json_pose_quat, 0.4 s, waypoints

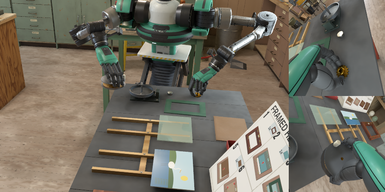R 571 -96 132, -2 -2 -100, 64 77 -3, 92, tips 9 19 127, 21 126 111, 3 126 114, -13 123 111, -29 118 91. L 345 249 18, 0 -3 -100, -58 82 -2, 25, tips 15 -27 124, 23 -67 126, 6 -67 125, -10 -41 66, -22 -39 59. Base. Camera 1649 354 644, -86 -24 -45, -28 96 3
{"right": {"position": [0.571, -0.096, 0.132], "rotation": [0.006, -0.338, -0.941, 0.014], "gripper": 0.092, "thumb": [0.009, 0.019, 0.127], "index": [0.021, 0.126, 0.111], "middle": [0.003, 0.126, 0.114], "ring": [-0.013, 0.123, 0.111], "little": [-0.029, 0.118, 0.091]}, "left": {"position": [0.345, 0.249, 0.018], "rotation": [0.005, 0.303, -0.953, 0.013], "gripper": 0.025, "thumb": [0.015, -0.027, 0.124], "index": [0.023, -0.067, 0.126], "middle": [0.006, -0.067, 0.125], "ring": [-0.010, -0.041, 0.066], "little": [-0.022, -0.039, 0.059]}, "base": [0.000, 0.000, 0.000]}

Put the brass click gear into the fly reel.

{"right": {"position": [0.571, -0.095, 0.133], "gripper": 0.078, "thumb": [0.010, 0.035, 0.125], "index": [0.021, 0.121, 0.115], "middle": [0.004, 0.122, 0.116], "ring": [-0.013, 0.122, 0.111]}, "left": {"position": [0.346, 0.248, 0.019], "rotation": [0.004, 0.303, -0.953, 0.013], "gripper": 0.011, "thumb": [0.015, -0.036, 0.124], "index": [0.023, -0.061, 0.126], "middle": [0.006, -0.062, 0.125], "little": [-0.022, -0.040, 0.059]}, "base": [0.000, 0.000, -0.001]}
